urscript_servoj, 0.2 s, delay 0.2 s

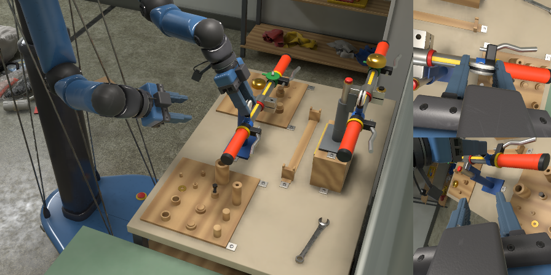R joints 32 11 106 63 -105 -28, 518 -262 289, 43 75 -50, 51 -66 -55, 42. L joints -37 36 71 -17 -83 36, 638 -118 236, 50 0 -87, 1 -100 1, 38. Torso joints 836. Base. Camera 1016 -1218 1088, -32 70 -64, 91 40 -1
servoj([0.5574, 0.1850, 1.8473, 1.1061, -1.8253, -0.4860]) # right
rq_move(141) # right
servoj([-0.6405, 0.6347, 1.2337, -0.3043, -1.4460, 0.6264]) # left
rq_move(152) # left
set_torso([0.836])
set_base([0.000, 0.000, 0.0000])

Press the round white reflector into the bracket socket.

servoj([0.5568, 0.1855, 1.8441, 1.1055, -1.8235, -0.4878]) # right
servoj([-0.6398, 0.6403, 1.2218, -0.3041, -1.4405, 0.6273]) # left
rq_move(179) # left
set_base([0.000, 0.000, -0.0002])
